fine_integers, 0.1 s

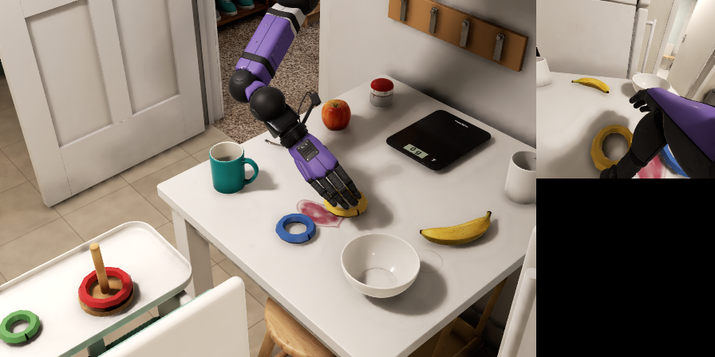R 88 -234 72, 51 -13 -85, -12 -99 8, 93, tips 15 -19 117, 21 114 113, 4 115 118, -13 115 114, -28 110 92. Base. Camera -572 -1203 1001, 35 71 -62, 88 -46 -3
8798,-23439,7231,29112,-1392,8207,9310,1457,-1943,11687,2100,11391,11293,410,11461,11751,-1289,11455,11431,-2796,11022,9212,0,0,0

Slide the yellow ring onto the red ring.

9585,-23427,5962,29116,-1390,8208,9310,1456,-1744,11790,2099,11040,11501,410,11205,11906,-1289,11245,11533,-2795,10815,9418,0,1,0
